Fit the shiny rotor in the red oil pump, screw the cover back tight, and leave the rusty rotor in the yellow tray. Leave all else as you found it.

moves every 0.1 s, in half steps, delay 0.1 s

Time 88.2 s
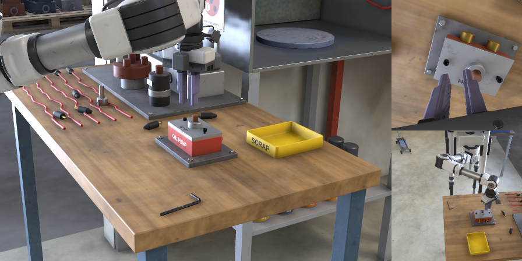C520 R498604574500600500569500428018e486538485

R493518510502606501500e507512509
R497520507502606501500e499494506
R498524504500606500500e497488507
R499526502500608500500e506516502
R500524500500608500500e506518501
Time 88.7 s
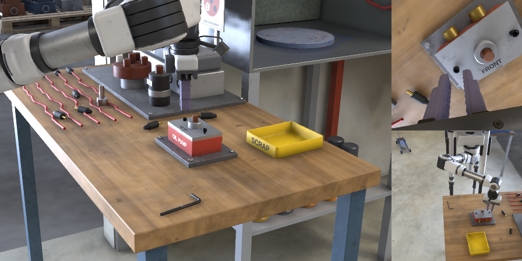C520 R497609576500600500482500402018e487539486

R500522500502606501500
R500516500500606500500
R500512500500606500500
R500510500500590500500
R500510500502568501500
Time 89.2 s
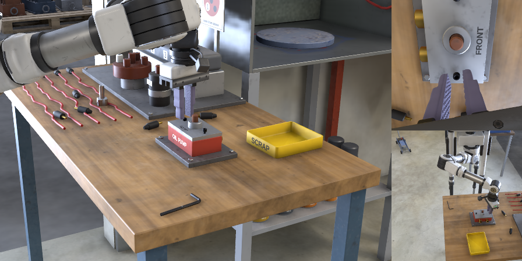C520 R497613576500600500412500453018e486537488

R500506500502540501500
hold
hold
R500500500500498500482
R500500500500494500500
